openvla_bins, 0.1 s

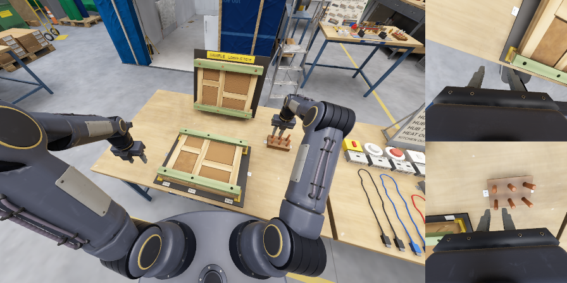R 377 -48 853, 0 60 80, 97 21 -16, 25. L -339 86 664, 0 60 80, 100 0 0, 51. Base. Head 0 53. Camera 773, 0 -61 -80

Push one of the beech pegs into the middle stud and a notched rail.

127 130 131 128 128 128 59 128 128 128 128 128 128 119 128 128 128 128 128
